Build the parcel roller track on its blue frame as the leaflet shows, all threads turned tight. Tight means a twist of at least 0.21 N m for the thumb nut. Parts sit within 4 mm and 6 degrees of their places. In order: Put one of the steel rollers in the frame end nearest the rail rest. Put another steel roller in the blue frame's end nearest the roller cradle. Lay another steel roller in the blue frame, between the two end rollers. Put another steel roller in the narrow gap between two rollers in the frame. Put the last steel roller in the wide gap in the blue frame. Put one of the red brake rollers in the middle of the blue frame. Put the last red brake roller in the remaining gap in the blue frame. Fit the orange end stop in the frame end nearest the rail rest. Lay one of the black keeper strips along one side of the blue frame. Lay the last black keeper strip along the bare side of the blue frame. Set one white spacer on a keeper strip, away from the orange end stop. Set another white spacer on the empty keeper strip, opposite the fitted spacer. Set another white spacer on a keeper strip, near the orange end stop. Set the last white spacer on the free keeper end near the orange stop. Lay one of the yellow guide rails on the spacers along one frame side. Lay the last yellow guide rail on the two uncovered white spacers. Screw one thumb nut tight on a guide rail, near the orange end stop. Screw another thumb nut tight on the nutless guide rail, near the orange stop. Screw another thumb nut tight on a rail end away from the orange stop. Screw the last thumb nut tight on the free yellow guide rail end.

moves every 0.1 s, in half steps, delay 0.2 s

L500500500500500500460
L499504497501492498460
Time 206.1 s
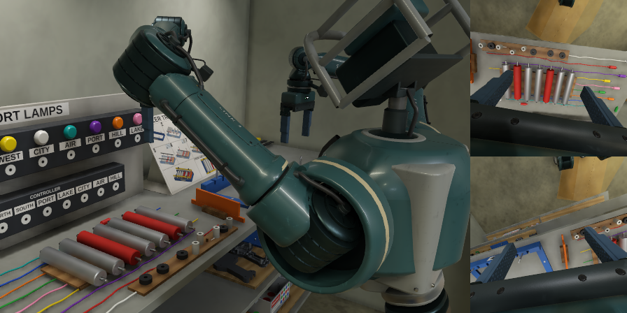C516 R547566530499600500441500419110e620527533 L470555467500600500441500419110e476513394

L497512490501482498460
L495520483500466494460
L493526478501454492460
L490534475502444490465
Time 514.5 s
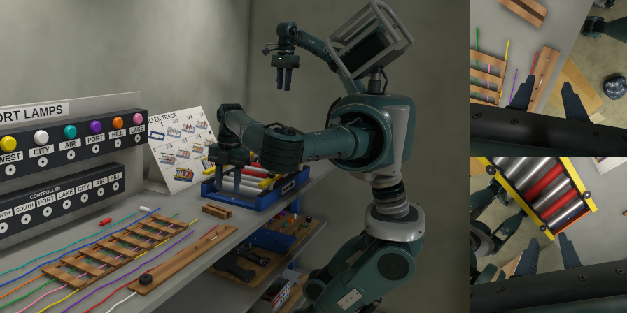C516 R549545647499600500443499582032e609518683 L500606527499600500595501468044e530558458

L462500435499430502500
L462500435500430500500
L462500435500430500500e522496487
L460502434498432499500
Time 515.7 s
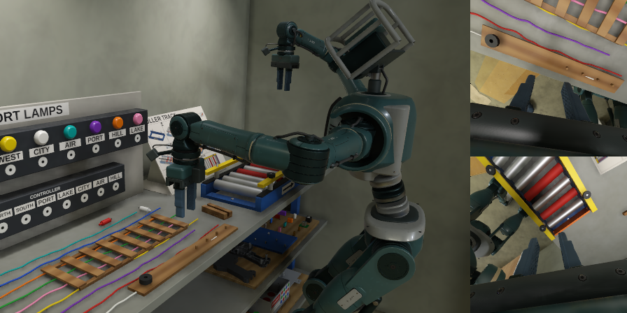C516 R549545647499600500443499582032e609518683 L475606485500600500532500595044e541559449

L461504437500432500500
L461512437500436500500
L462526440497444501500
L467554444497460501500e484504515
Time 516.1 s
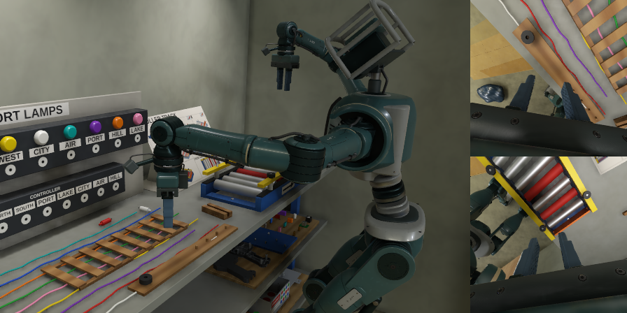C516 R549545647499600500443499582032e609518683 L466607471500600500481500598044e538559451

L471578451499478502500e479508516
L478582462
L485570476500498500500
L492540487
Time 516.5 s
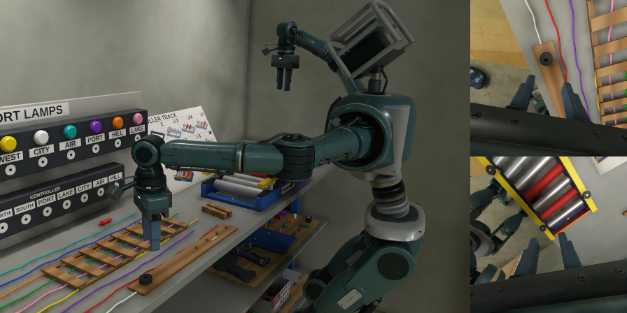C516 R549545647499600500443499582032e609518683 L459617459500600500451500587044e534561454

hold
L501500498
hold
L500504500
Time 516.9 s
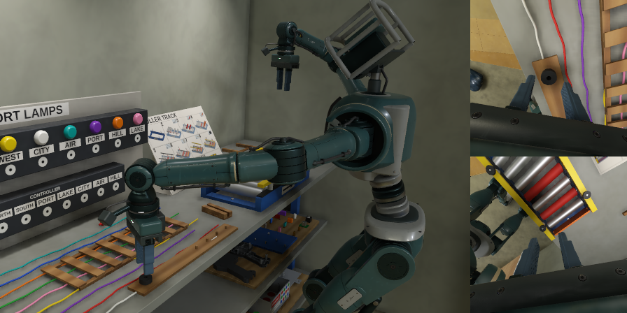C516 R549545647500600500443499582032e609518683 L457627456500600500450500587044e531563457

L499520502
L501536503
L502542501
L500536500
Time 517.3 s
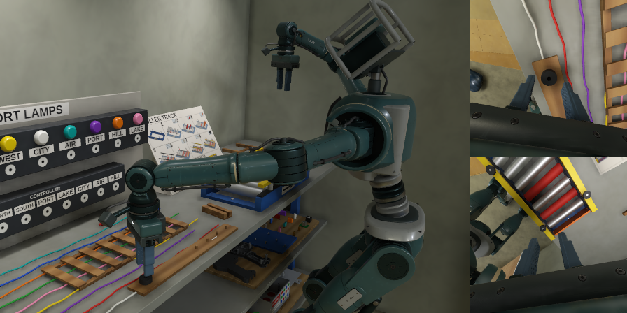C516 R549545647499600500443499582032e609518683 L457629456500600500450500587044e531563457

L500522500
hold
L500500500
L500498500500500500472
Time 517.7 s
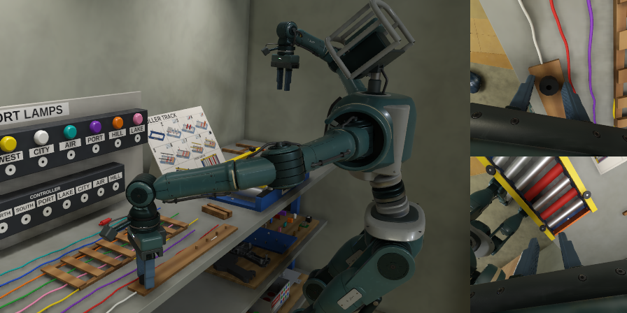C516 R549545647500600500443499582032e609518683 L457636456500600500450500587044e530566457

hold
L500500500
hold
hold
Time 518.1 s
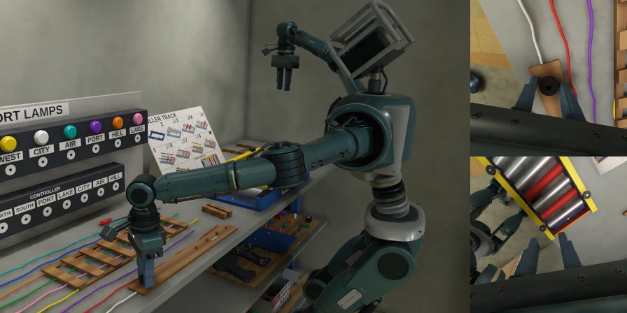C516 R549545647500600500443499582032e609518683 L457636456500600500450500587031e531566457

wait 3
L500468500
L500434500
L500406500
L502398505
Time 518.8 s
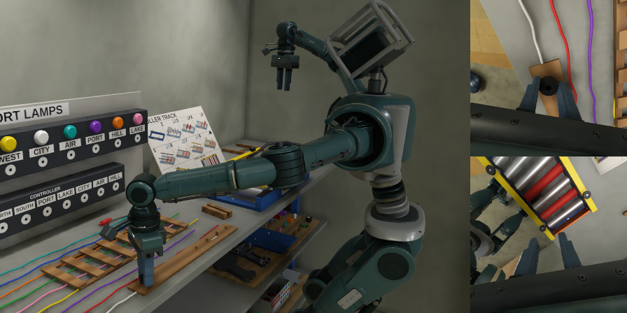C516 R549545647500600500443499582032e609518683 L457634456500600500450500587028e531565457

L506402525500496500500
L509416552500492500500
L514444578499488497500
L518470598501486498500
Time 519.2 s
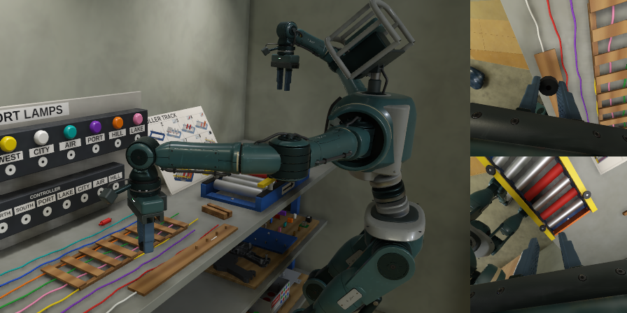C516 R549545647500600500443499582032e609518683 L457613458499600500450499586028e533560455

L519488607500486500500e496490505
L521492607500486500500
L521492607503484499500
L521492607503484499500
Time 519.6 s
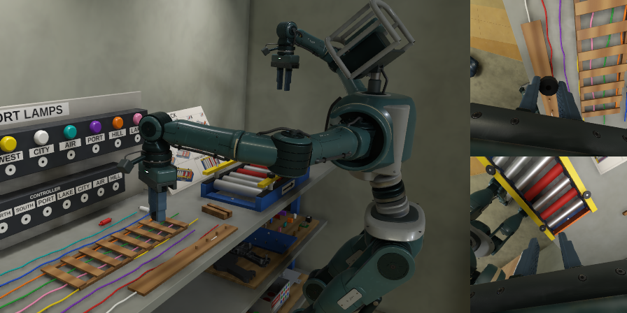C516 R549545647500600500443499582032e609518683 L461605477499600499441500581028e533558455

L521494607500484500500
L523492608500484500500
L520492609500484500500
L521492607500484500500e465484543
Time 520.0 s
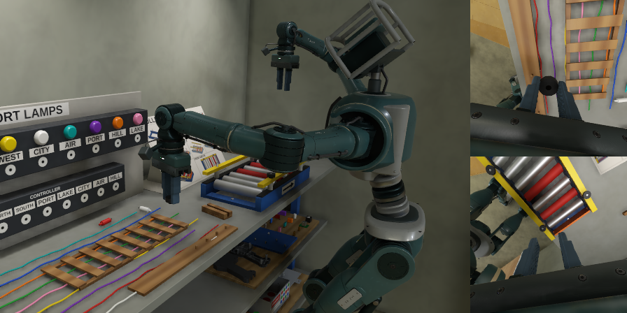C516 R549545647500600500443499582032e609518683 L466603500500600499433500574028e528557459

L521492607503484499500
L521490607503484499500
L521492607500484500500
L521494607500484500500
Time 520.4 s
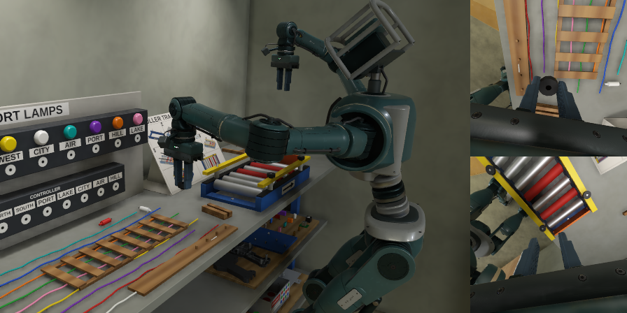C516 R549545647500600500443499582032e609518683 L471601524500600500424500565028e521554468

L521492607502486501500
L521490607502486501500
L521490607500484500500
L521492606500484500500e476484583
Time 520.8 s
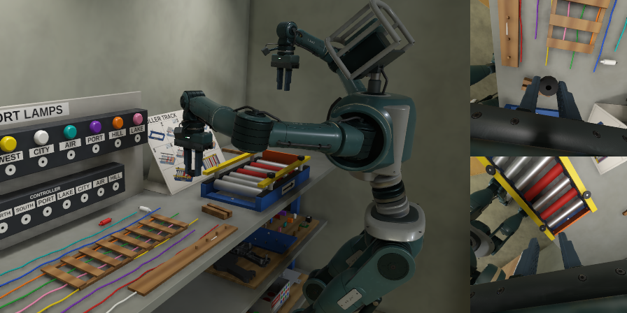C516 R549545647500600500443499582032e609518683 L475599547500600500417500556028e513552482

L521492606500484500500e481484587
L521492607502484501500e486486591
L521492607502486501500
L521492607500486500500
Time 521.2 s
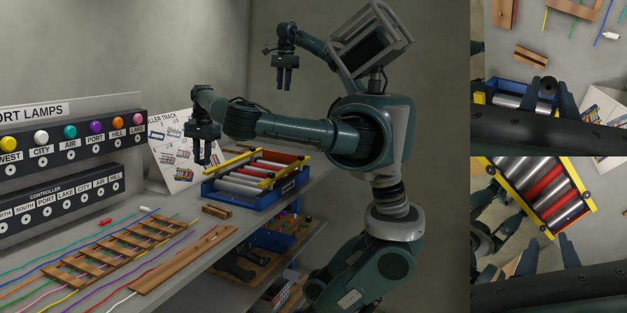C516 R549545647500600500443499582032e609518683 L480598570500600499411500546028e508549500

L523492608500484500500
L523492608502484501500
L521492607502484501500
L519494600501486503500
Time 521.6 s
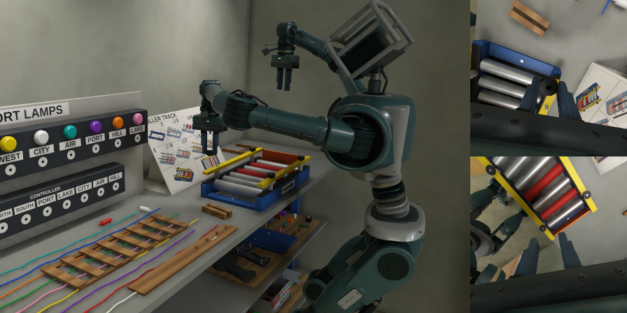C516 R549545647500600500443499582032e609518683 L485596593500600499407501536028e507547522

L516512580499490502500
L510530555500492500500
L505534527
L502528507
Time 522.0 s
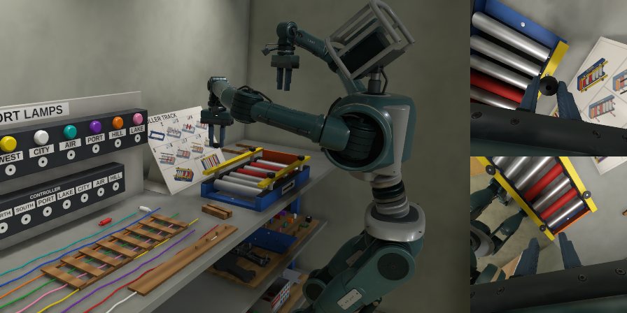C516 R549545648499600500443499582032e609518683 L489596614500600499403500526028e512547543

L501516498
hold
hold
L500514500
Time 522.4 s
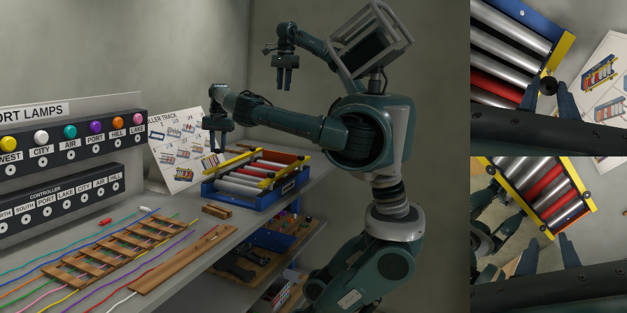C516 R549545647500600500443499582032e609518683 L490602617500600500403500524028e513551546

L498530499
L498536499
L497532501
L499518502
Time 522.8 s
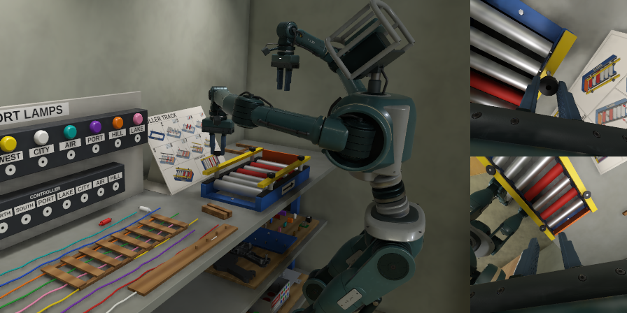C516 R549545647500600500443499582032e609518683 L490605617500600500403500524028e513552546

hold
hold
hold
L500502500
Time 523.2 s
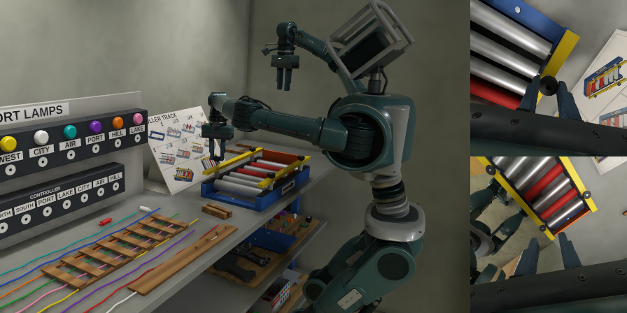C516 R549545647500600500443499582032e609518683 L489609617500600500403500524028e513554546

L500504500
L500506500
L500508500
L500510500
L500514500
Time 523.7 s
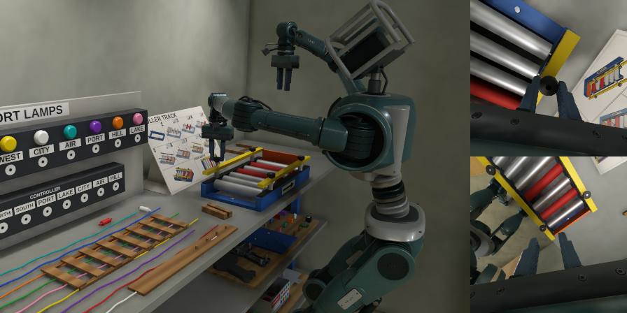C516 R549545647500600500443499582032e609518683 L489610617500600500403500524028e513555546

L500500500
hold
hold
hold
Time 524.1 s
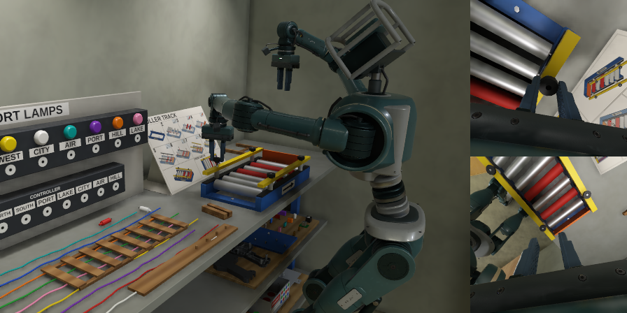C516 R549545647499600500443499582032e609518683 L489610617500600500403500524028e513555546

hold
hold
L501502498
L503504499
hold
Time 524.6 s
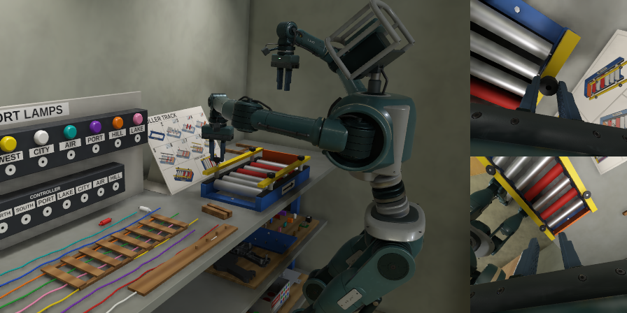C516 R549545647500600500443499582032e609518683 L489610617500600500403500524028e513555546

L501502503
hold
L499502504
hold
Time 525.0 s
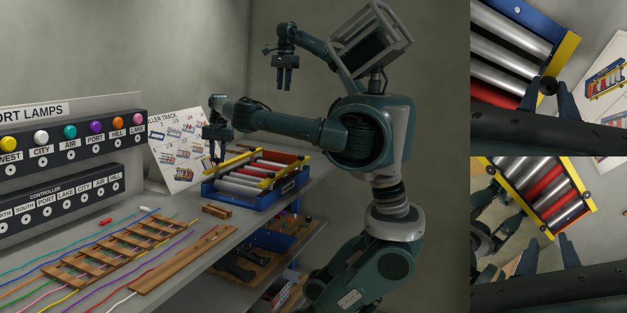C516 R549545647500600500443499582032e609518683 L490610617500600500403500524028e513555546

L497502503
hold
L496502501
hold
L498502499
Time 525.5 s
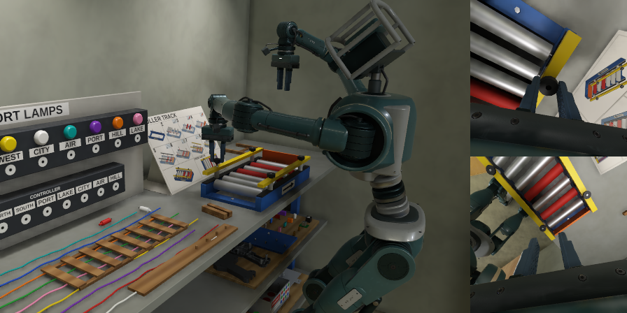C516 R549545647499600500443499582032e609518683 L490611617501600499403501524028e513555546

hold
L501500498
L500500500
L499500502
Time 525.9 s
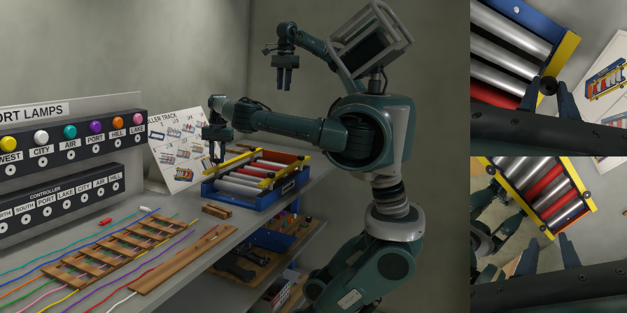C516 R549545647500600500443499582032e609518683 L489611617500600500403501524028e513555546

L499502502
hold
hold
hold
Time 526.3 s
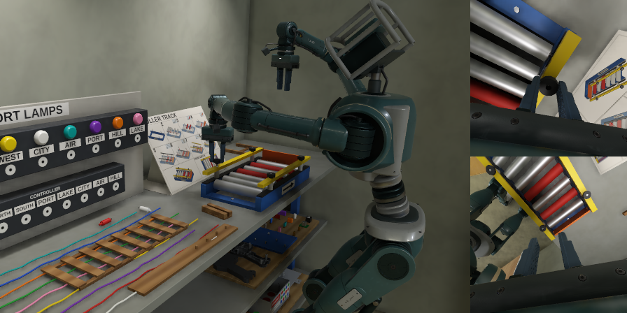C516 R549545647499600500443499582032e609518683 L489611617500600500403500524028e513555546

hold
L500502500
L500506500
L500510500
L500512500
L500510500
L500500500
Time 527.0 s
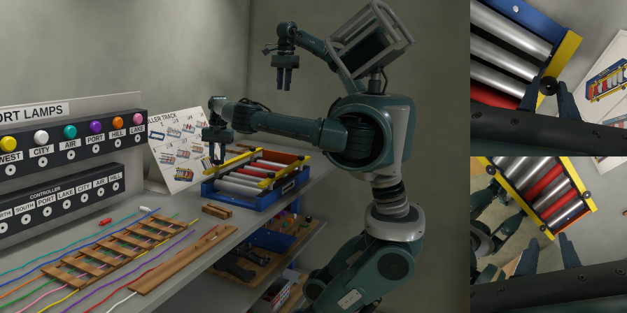C516 R549545647500600500443499582032e609518683 L489613617500600500403500524028e512556546

hold
hold
hold
hold
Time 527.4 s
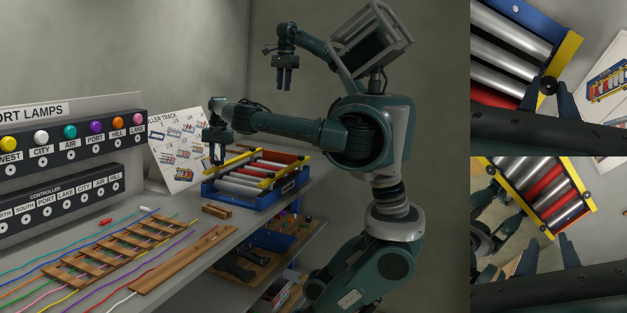C516 R549545647500600500443499582032e609518683 L490613617500600500403500524027e512556546

hold
L500500500500506500500
L500500500500542500500
L500500500499582502500
L500500500500602500500
L500500500500606500500
L500500500500608500500
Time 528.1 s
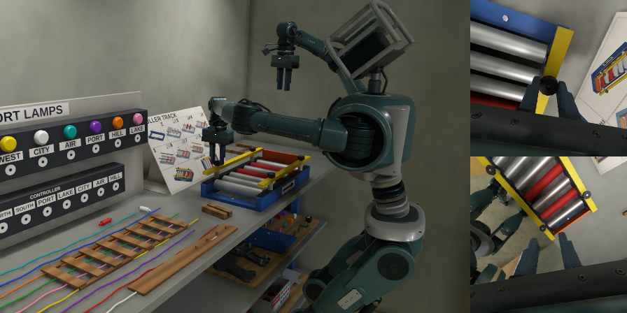C516 R549545647500600500443499582032e609518683 L490613617500600500415500552027e512556546

L500500500500608500500
L500500500500606500500
L500500500500606500500
L500500500500606500500
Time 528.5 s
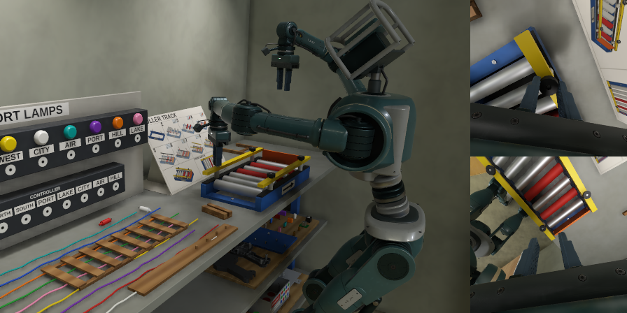C516 R549545647500600500443499582032e609518683 L490613617500600500477500597027e512557546

L500500500500606500500
L500500500500606500500
L500500500500608500500
L500500500500608500500
